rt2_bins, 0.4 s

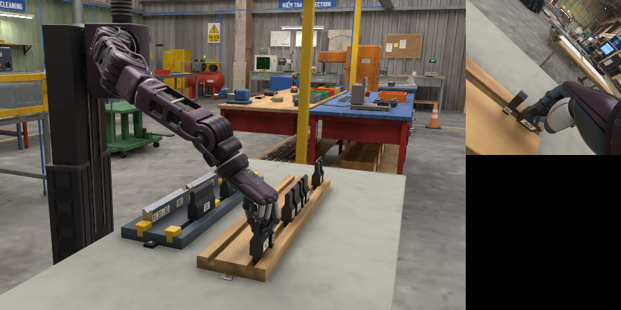R 516 -577 84, 0 0 -100, 96 -28 0, 7, tips 13 29 104, 21 48 105, 6 49 105, -8 34 51, -18 33 46. Base. Camera 542 -1367 404, -10 97 -22, 99 11 2

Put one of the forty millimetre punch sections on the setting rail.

0 128 128 139 128 128 128 255 128 128 128 128 128 128 128 128 128 128 128 127 128 128 127 128 128 128
